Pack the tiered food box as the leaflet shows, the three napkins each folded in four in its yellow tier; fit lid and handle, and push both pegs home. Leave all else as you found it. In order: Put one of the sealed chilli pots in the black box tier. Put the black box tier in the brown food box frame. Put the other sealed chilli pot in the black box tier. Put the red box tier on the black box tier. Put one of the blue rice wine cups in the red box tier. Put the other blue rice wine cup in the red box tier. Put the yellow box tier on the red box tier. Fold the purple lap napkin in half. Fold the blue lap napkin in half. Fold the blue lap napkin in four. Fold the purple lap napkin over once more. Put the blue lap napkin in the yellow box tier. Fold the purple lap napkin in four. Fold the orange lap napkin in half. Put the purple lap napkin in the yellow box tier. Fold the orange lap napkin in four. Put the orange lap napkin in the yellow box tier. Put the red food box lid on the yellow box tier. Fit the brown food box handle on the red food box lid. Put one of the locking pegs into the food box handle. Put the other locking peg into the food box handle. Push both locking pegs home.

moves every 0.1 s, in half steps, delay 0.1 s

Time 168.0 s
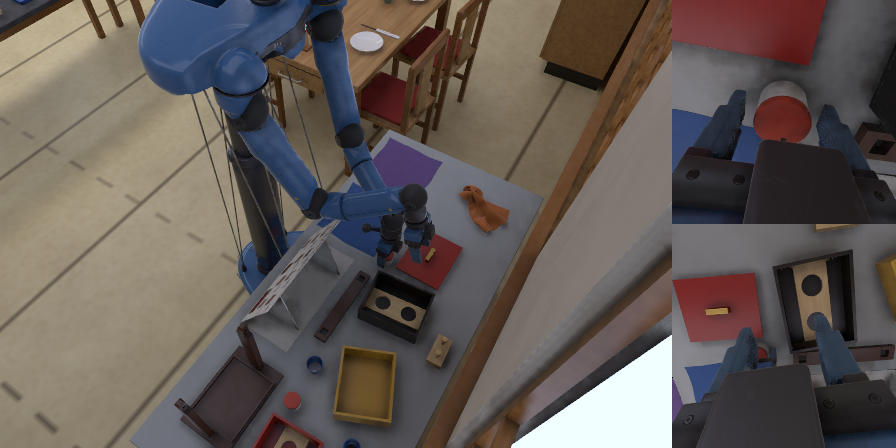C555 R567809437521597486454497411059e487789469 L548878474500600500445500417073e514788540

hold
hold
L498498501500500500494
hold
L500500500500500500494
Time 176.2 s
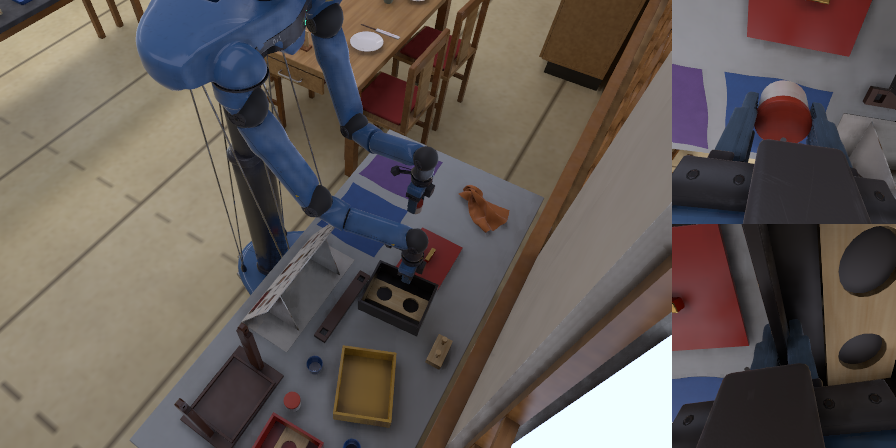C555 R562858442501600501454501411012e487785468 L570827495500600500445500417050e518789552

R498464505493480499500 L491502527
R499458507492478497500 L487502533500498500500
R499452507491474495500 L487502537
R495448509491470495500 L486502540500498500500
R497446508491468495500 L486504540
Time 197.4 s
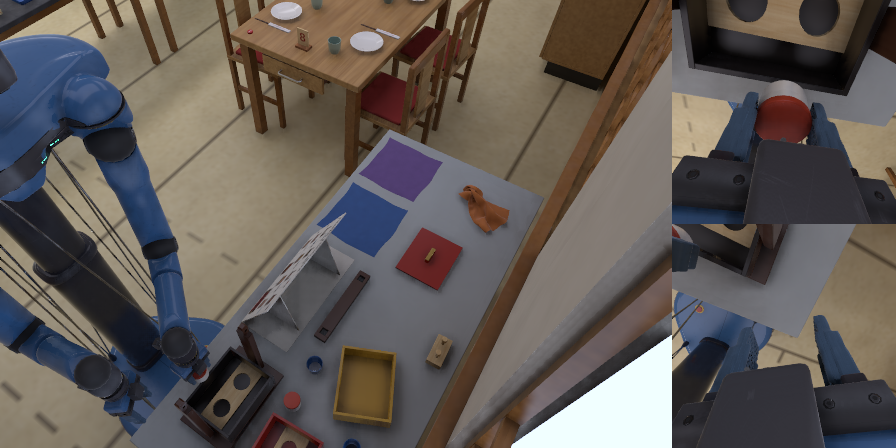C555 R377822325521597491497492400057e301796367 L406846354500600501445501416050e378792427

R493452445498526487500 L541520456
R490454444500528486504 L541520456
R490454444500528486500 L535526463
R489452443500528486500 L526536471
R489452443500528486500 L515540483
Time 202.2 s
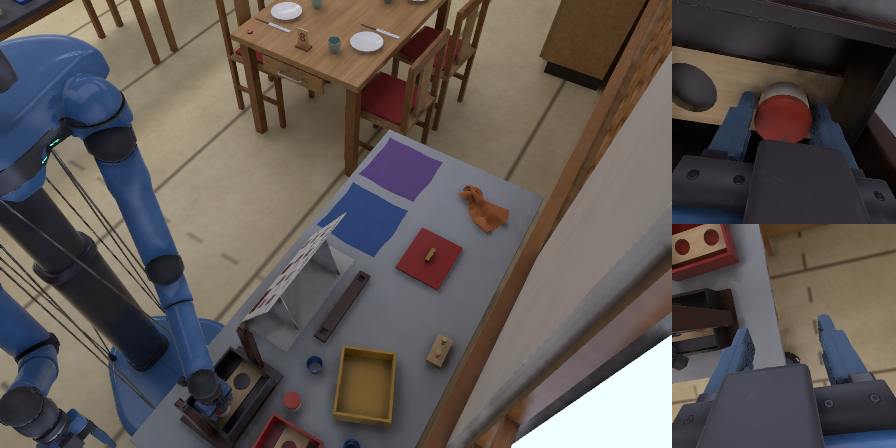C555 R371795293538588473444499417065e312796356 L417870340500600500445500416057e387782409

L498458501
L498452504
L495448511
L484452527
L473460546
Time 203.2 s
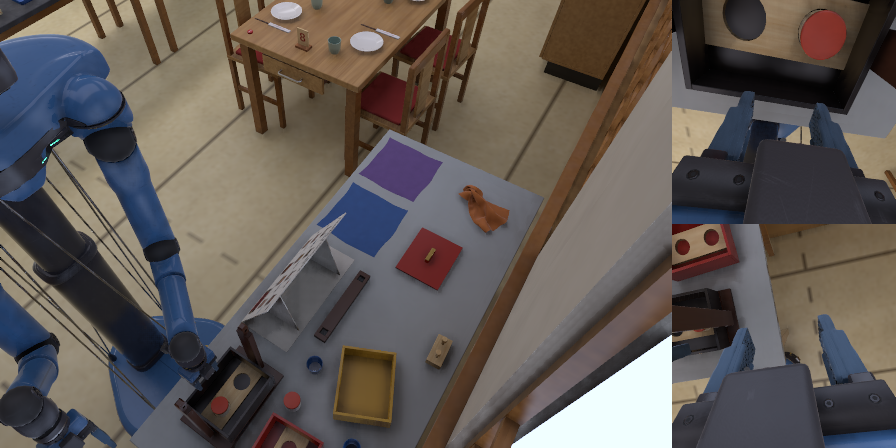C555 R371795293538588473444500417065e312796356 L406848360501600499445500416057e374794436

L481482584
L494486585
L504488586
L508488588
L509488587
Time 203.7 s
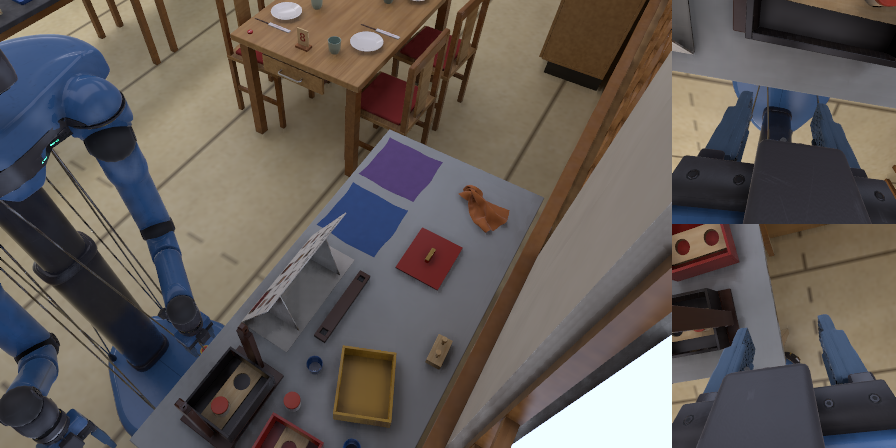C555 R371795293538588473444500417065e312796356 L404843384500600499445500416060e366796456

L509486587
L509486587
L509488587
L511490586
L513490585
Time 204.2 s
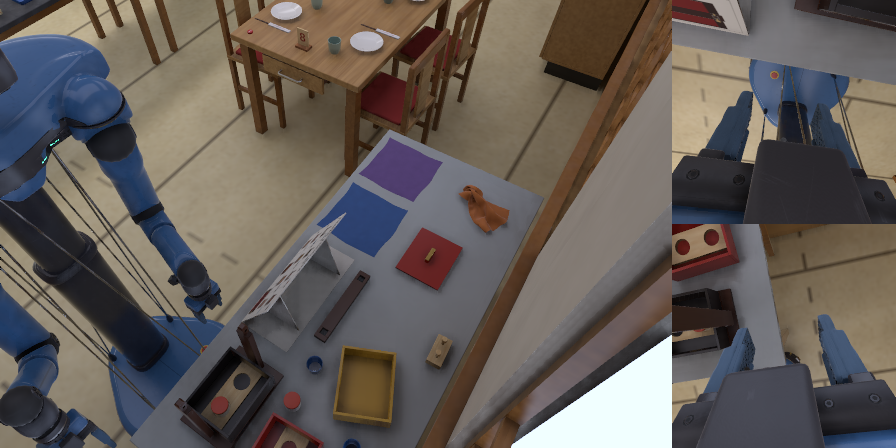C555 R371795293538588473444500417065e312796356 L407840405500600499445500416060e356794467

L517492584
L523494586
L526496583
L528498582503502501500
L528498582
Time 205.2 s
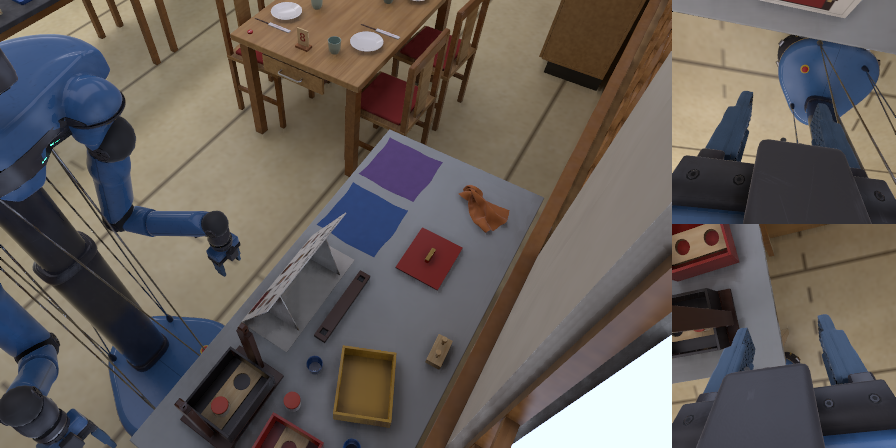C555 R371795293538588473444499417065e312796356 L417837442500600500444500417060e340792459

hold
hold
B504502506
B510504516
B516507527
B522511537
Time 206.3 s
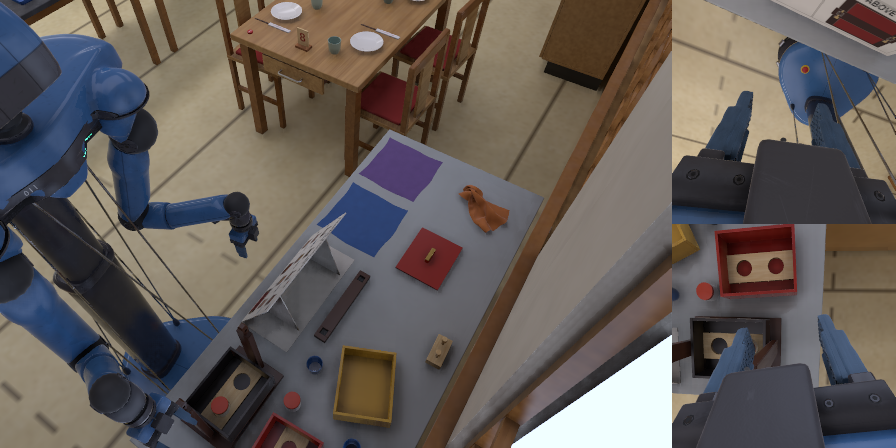C555 R421795306543588483464500407065e345796354 L431837462500600500465500406060e351792461

B536519562
L499500502 B534517559
B531515553
B528514546
B522511538
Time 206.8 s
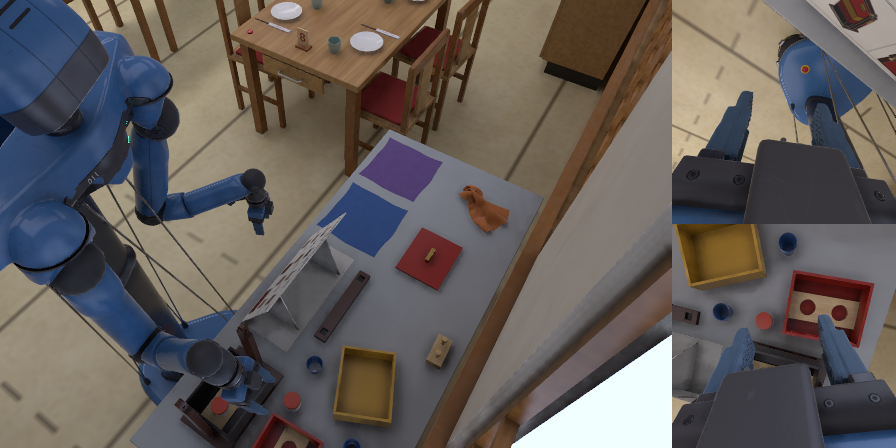C555 R468795332546589494487499401065e386796362 L441838486499600500488500401060e364792466

B516507528
B509504516
hold
hold
hold
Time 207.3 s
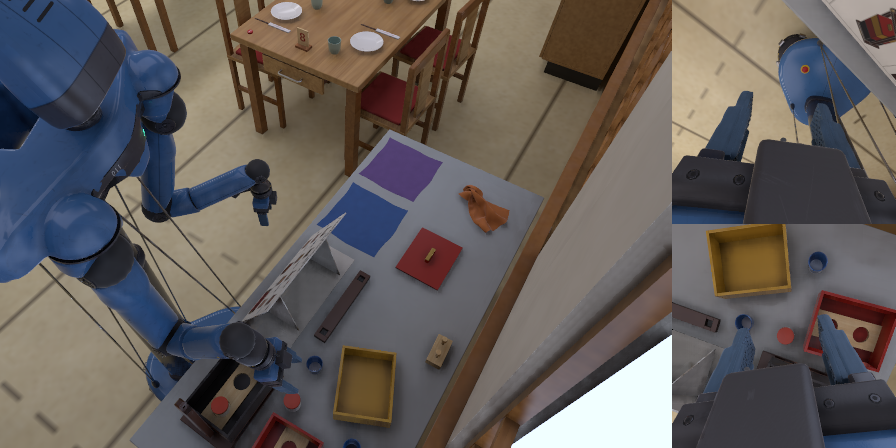C555 R477795339546589496493499400065e394796365 L442838492500600500494500400060e366792467

hold
hold
hold
hold
hold
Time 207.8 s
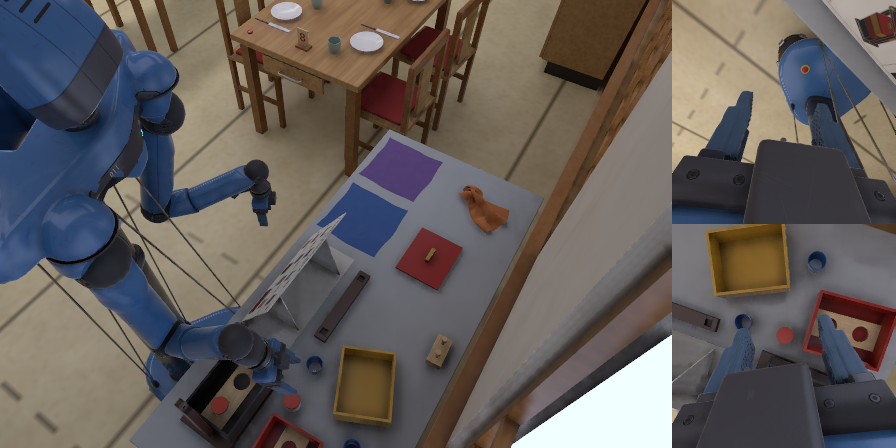C555 R477795339547588496493499400065e394796365 L442838491500600500494500400060e366792467

hold
R496514500500496504500
R494532504499492510500
R492546506499490514500
R490558507499486518500
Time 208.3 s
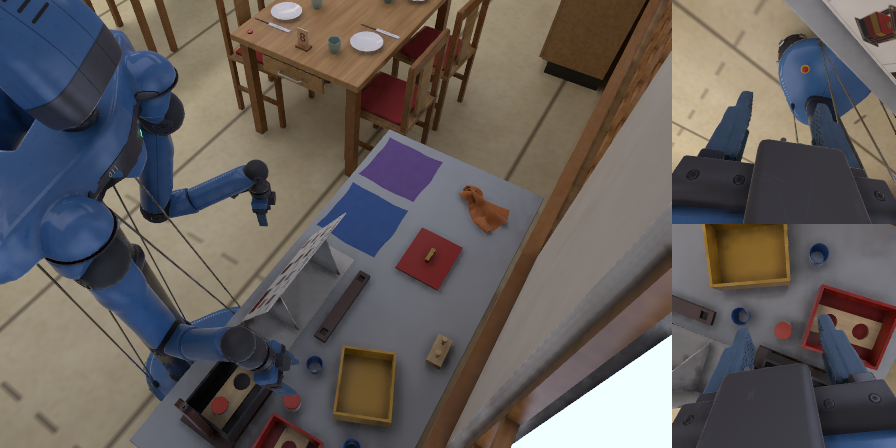C555 R476801340541591498498499400065e393796365 L441837491500600500494500400060e366792467

R488568507499484522500
R486572509499482522500
R484574509497482522500
R486576509497480522500
R488576509497478522500
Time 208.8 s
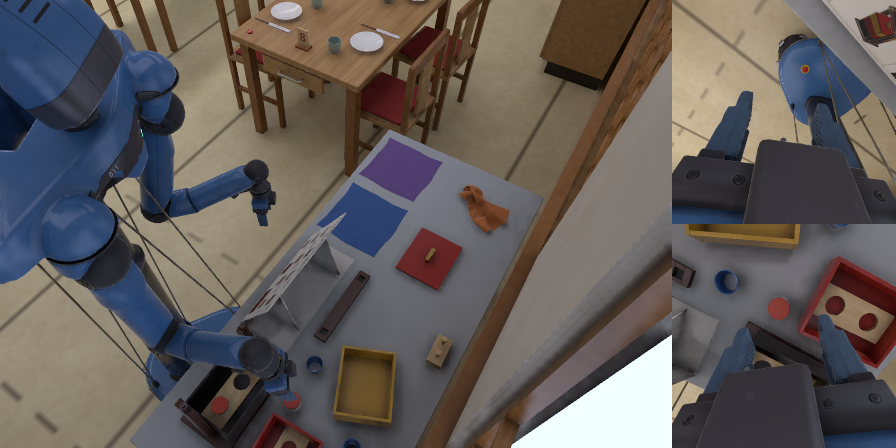C555 R472822342520598502516499401065e392796366 L441837491500600500494500400060e366792467

R489576511497478520503
R491576511495476516500
R493574510495476514500
R493574510497476512500
R494574508497480510500
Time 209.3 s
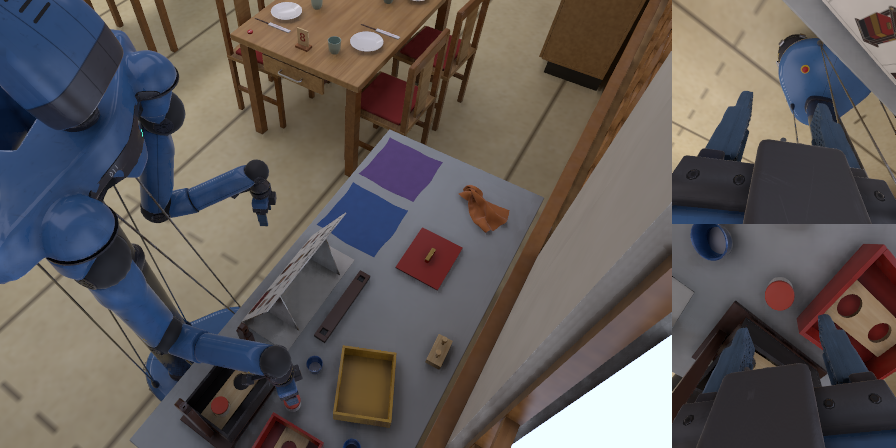C555 R470841345505600502536500407068e392796367 L441837491500600500494500400060e366792467

R496570504496486506500
R498564502498492502500
R498556502
R498548500500500500500
R500538500
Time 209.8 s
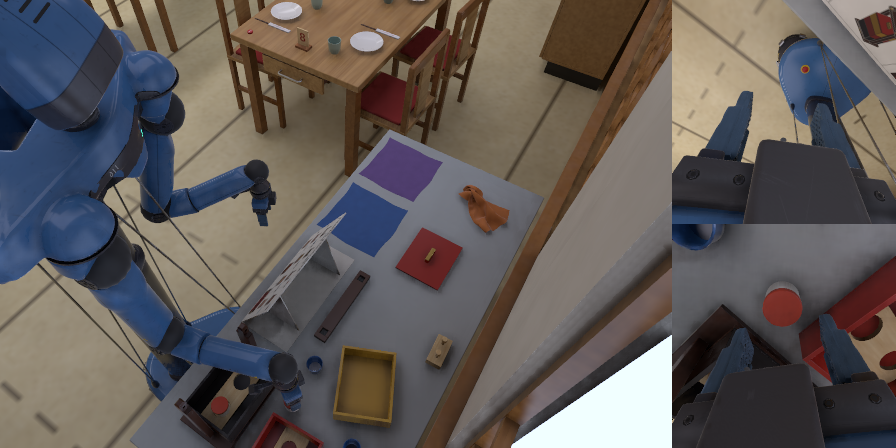C555 R469859346500600500545500411068e392796367 L441837491500600500494500400060e366792467

R500528500
R500514500
hold
hold
R500506502
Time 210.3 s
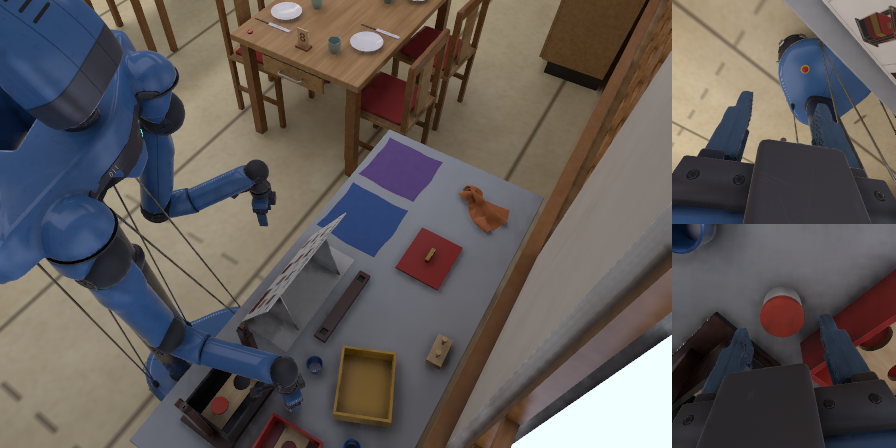C555 R469864346500600500545500410068e393796366 L441837491500600500494500400060e366792467

R500512502
R500518502
R500524502500500500497
R500528500500500500497
R500530500
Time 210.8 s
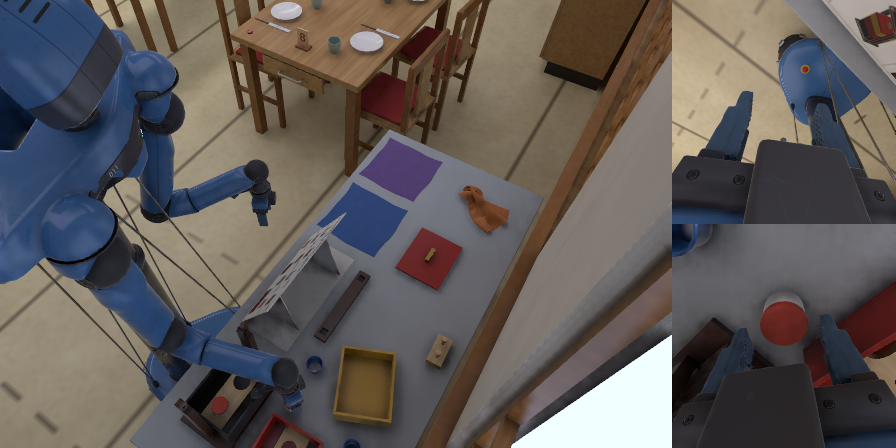C555 R469870346500600500545500410065e394796366 L441837491500600500494500400060e366792467

R498530500
R498526500
R500520500
R500516500
hold
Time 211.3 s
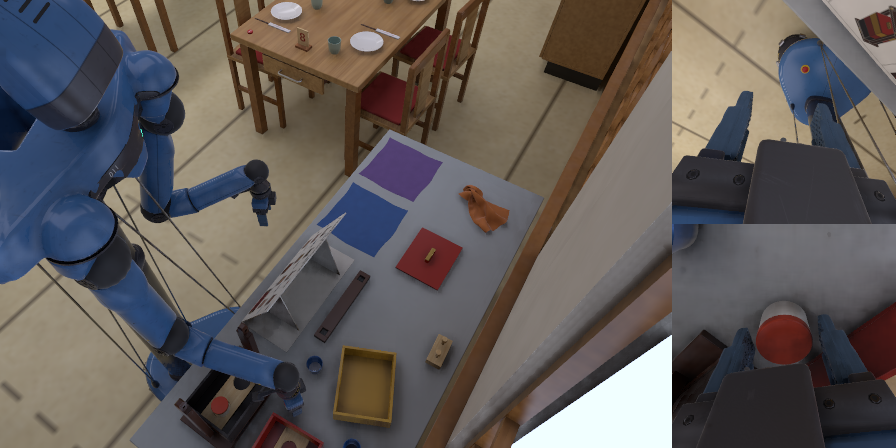C555 R469877346500600500545500410065e395796366 L441837491500600500494500400060e366792467

hold
hold
hold
R500500500500500500494
hold
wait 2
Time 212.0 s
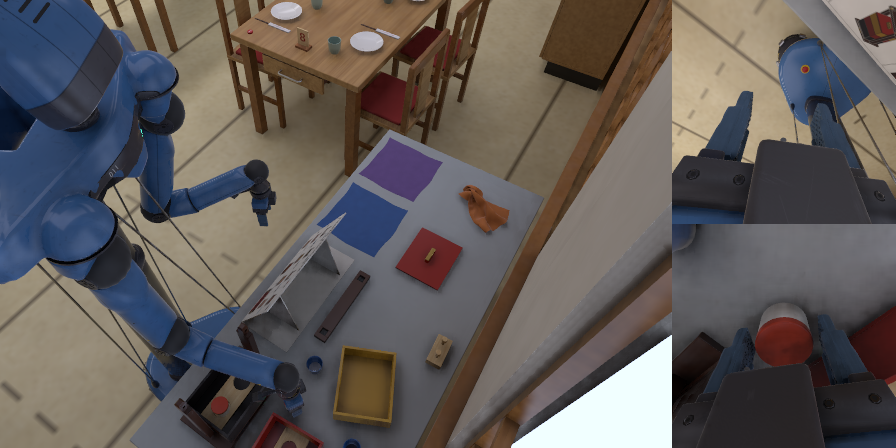C555 R469877346500600500545500410060e395796366 L441837491500600500494500400060e366792467

R500500500500500500494
hold
R500498500500500500494
hold
R500500500500500500494
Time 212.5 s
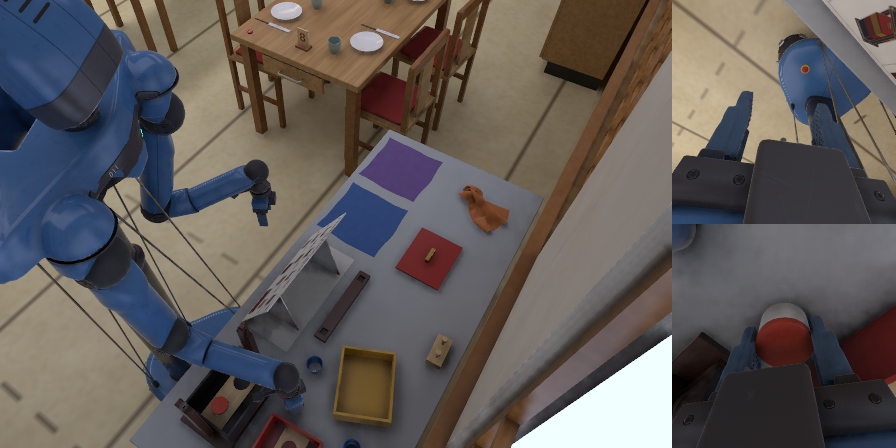C555 R469877346500600500545500410050e395796366 L441837491500600500494500400060e366792467

hold
R500498500500500500494
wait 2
R500486500
R500472500
R498460502
R498450502
R500440500
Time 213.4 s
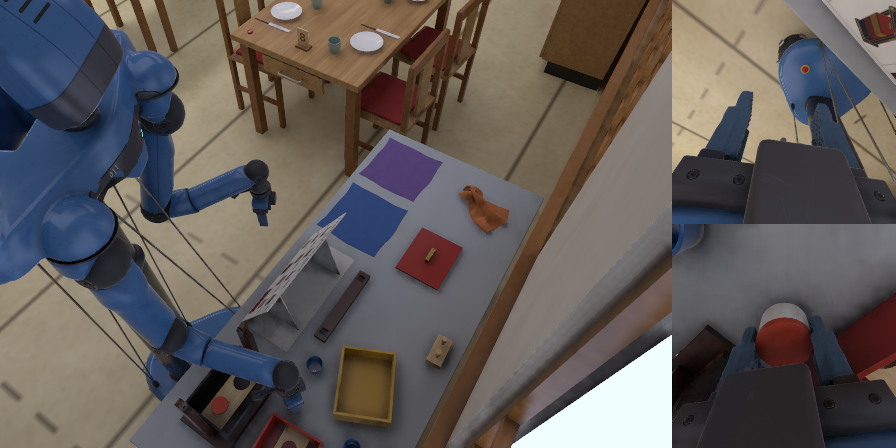C555 R469872346500600500544500410050e394796366 L441837491500600500494500400060e366792467

R500436498
R492436496500506500500
R484442495500514500500
R473460489500524500500
R465476486500530502500
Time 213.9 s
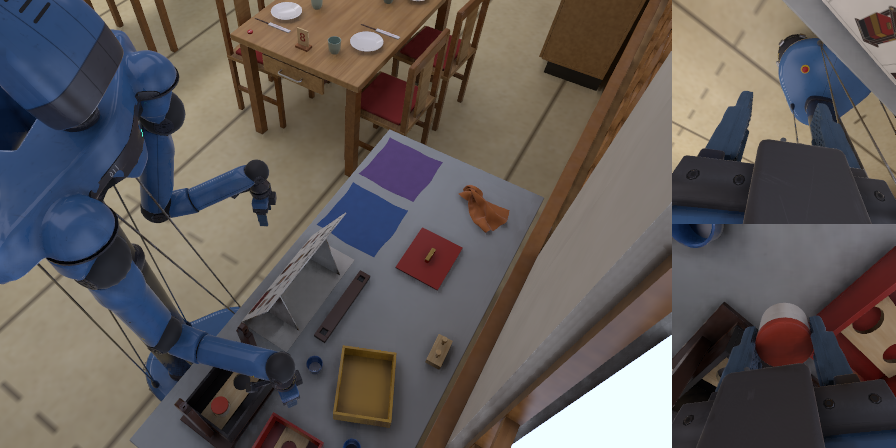C555 R467854345501600500538500407050e389796367 L441837491500600500494500400060e366792467

R461486486500532502500
R463490486500534500500
R463494486500534500500
R463492486500534500500
R461492488500532500500
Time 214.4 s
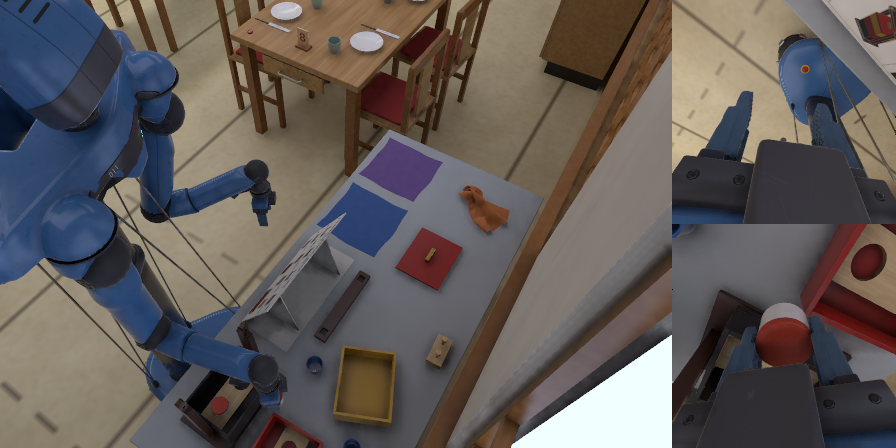C555 R457851342500600500510500400050e382796370 L441837491500600500494500400060e366792467

R460494492500532500500
R458496502498532500500
R455498512498534500500
R451500523500534500500
R450502531500532500500
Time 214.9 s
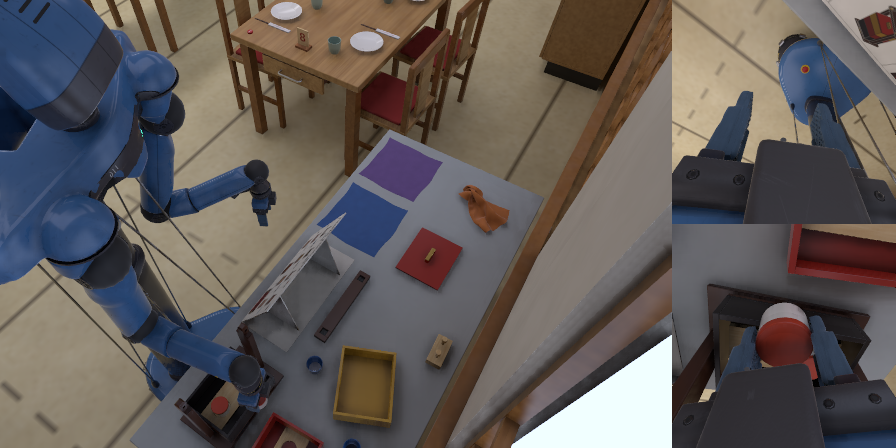C555 R446850341501600499478500403050e373795374 L441837491500600500494500400060e366792467

R450502535500532502500
R450504535502532500500
R458508538502528500500
R466512544500520500500
R480516541500510500500
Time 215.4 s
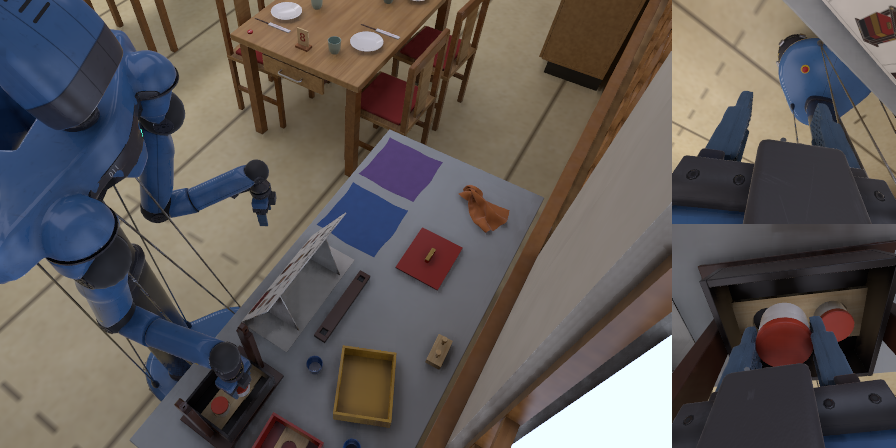C555 R432851352500600500448500415050e355790378 L441837491500600500494500400060e366792467

R492520536
R498530528
R499536516
R498536508
R500534502
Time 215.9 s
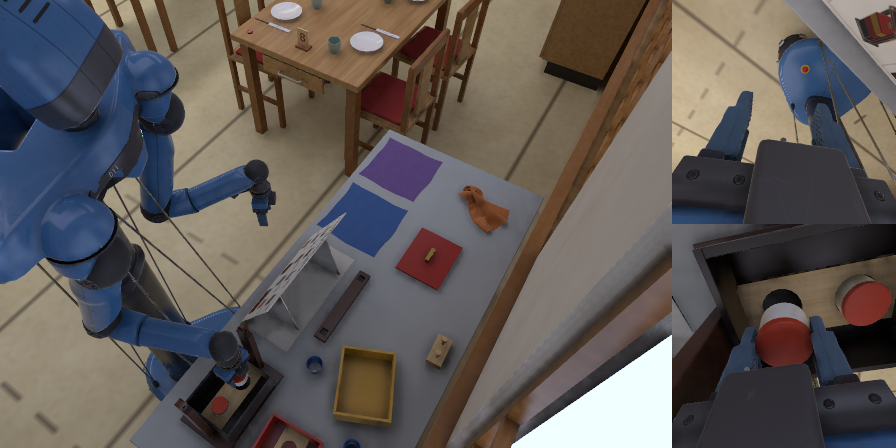C555 R430859360500600500446500416050e352789375 L441837491500600500494500400060e366792467

R500528500
R500520500
hold
R500502500
hold
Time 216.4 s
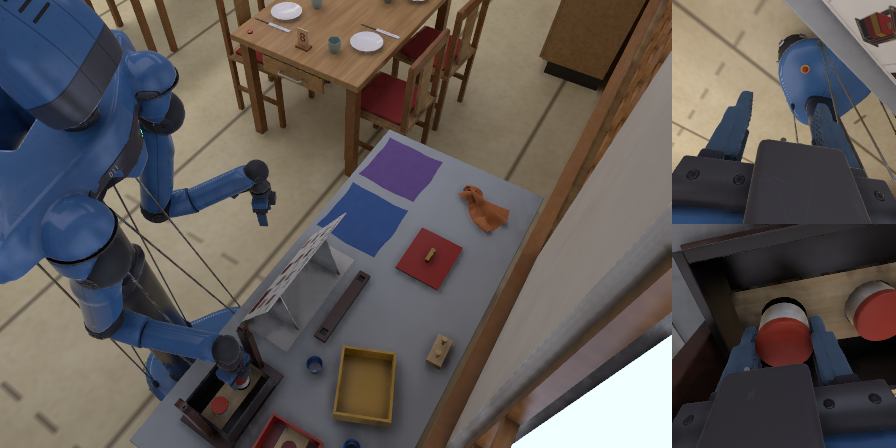C555 R430865360500600500446500416050e353790374 L441837491500600500494500400060e366792467

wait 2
R500502500
R500506500
R498508500
R498508500
R500506500
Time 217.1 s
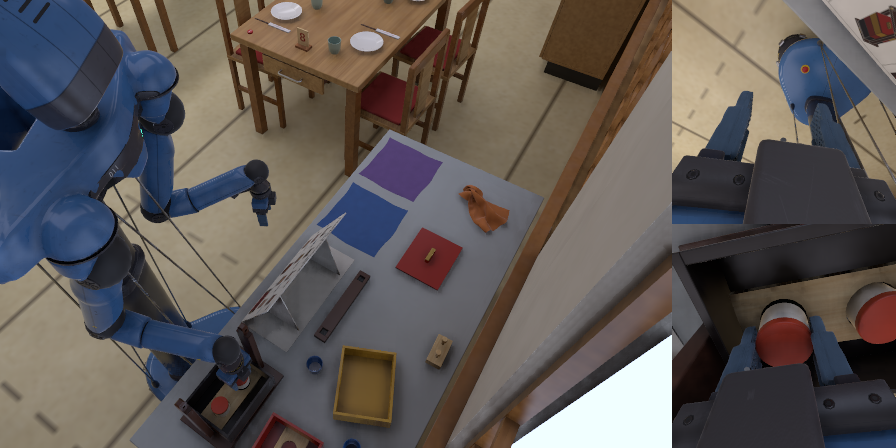C555 R430867360500600500446500416050e353790374 L441837491500600500494500400060e366792467

R500506500
R500508502
R500508502
R500508500
R500508500
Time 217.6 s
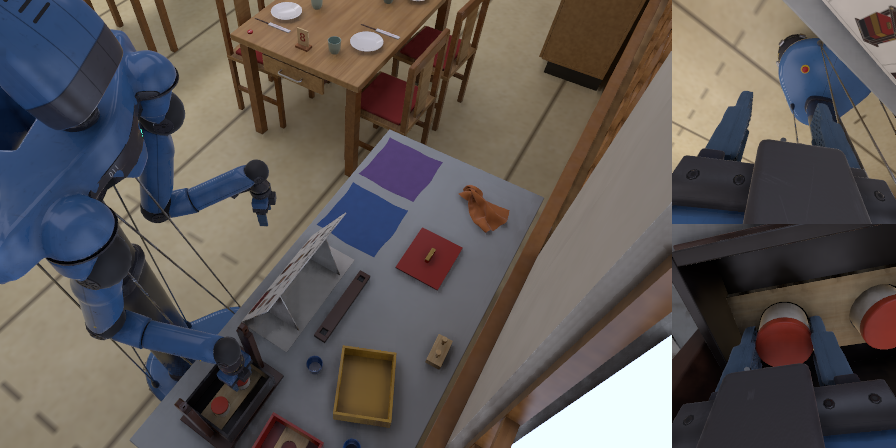C555 R430869360500600500446500416050e354790374 L441837491500600500494500400060e366792467

R500506500
R500506500
R500508500
R500498500
hold
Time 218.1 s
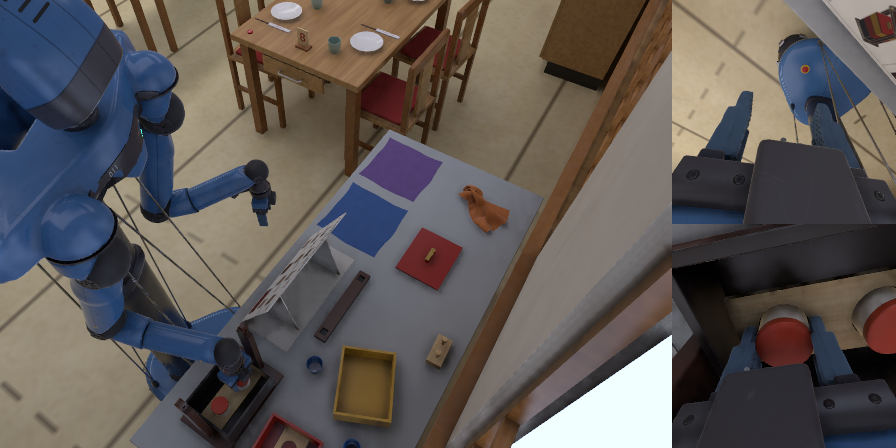C555 R430870360500600500446500416050e354790374 L441837491500600500494500400060e366792467

hold
hold
hold
hold
R500500500500500500510
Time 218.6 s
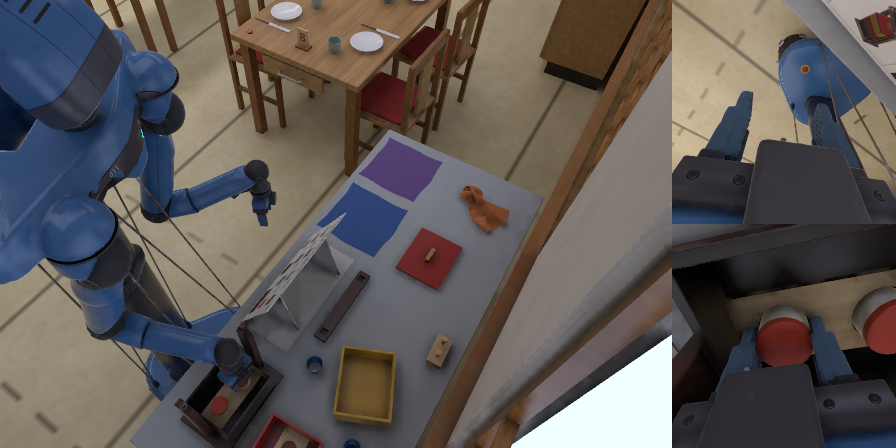C555 R430870360500600500446500416050e354790374 L441837491500600500494500400060e366792467

R500500500500500500507
hold
hold
hold
hold
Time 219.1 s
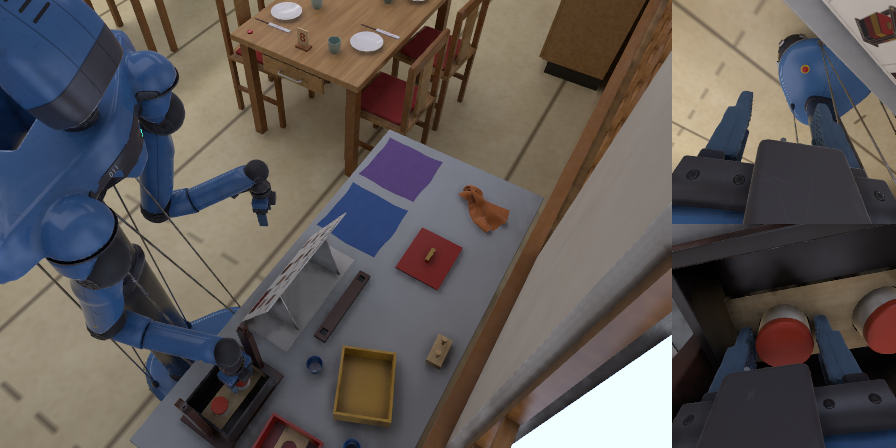C555 R430870360500600500446500416060e354790374 L441837491500600500494500400060e366792467

hold
hold
R500490500
R500478500
R500468500
R500460500
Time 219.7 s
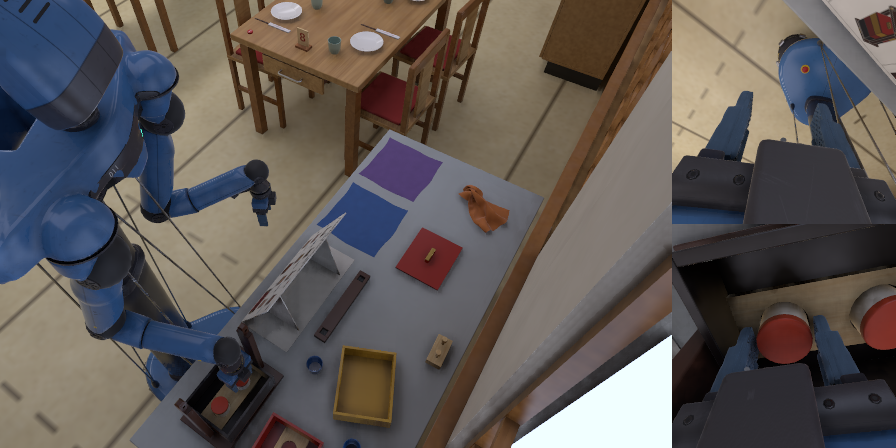C555 R430868360500600500446500416057e353790374 L441837491500600500494500400060e366792467

R500452496500498500500
R504450492500494500497
R509456481498482502500
R514466471496472504500
R516476467496470504500
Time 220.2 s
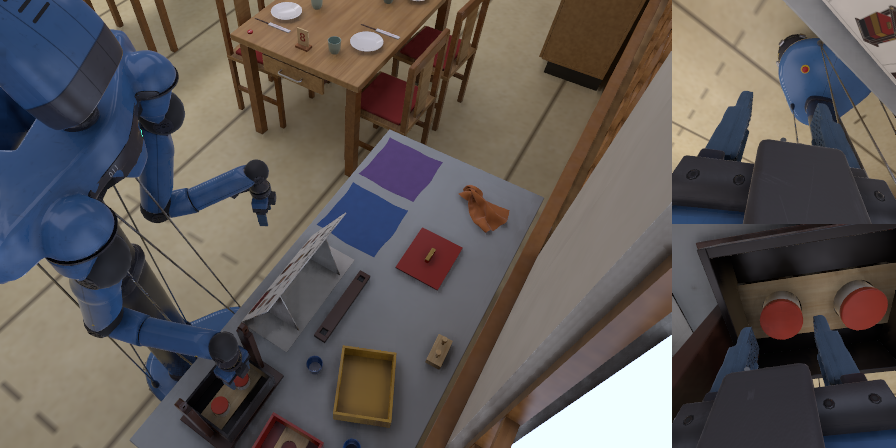C555 R431856358500600499452499413057e353790376 L441837491500600500494500400060e366792467

R516484467498468504500
R516488467498468504494
R516488467496468502500
R516488467496468502500
R514488467496468504497
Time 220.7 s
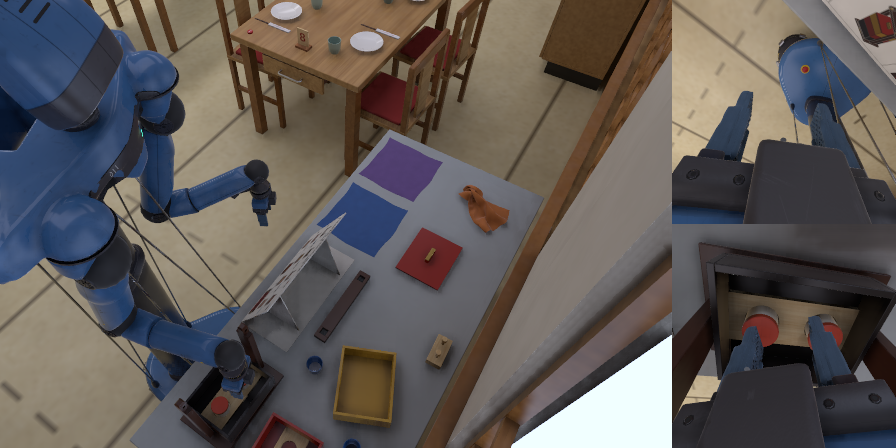C555 R435851348497600496483496401048e363793377 L441837491500600500494500400060e366792467

R512492467498468504500
R514494469498468504500
R512498471498470504500
R510500471498470504500
R508500472496468506500
